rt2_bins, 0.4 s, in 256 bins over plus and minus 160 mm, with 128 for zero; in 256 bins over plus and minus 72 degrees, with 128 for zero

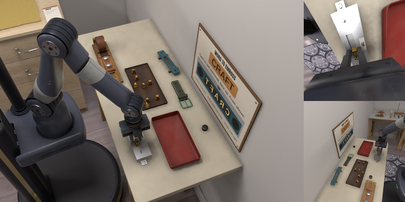R 339 -239 44, 0 -1 -100, 100 -9 0, 22. Base. Camera 116 -862 1117, 27 56 -78, 90 -44 0

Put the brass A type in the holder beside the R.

0 145 170 154 128 128 148 195 128 128 128
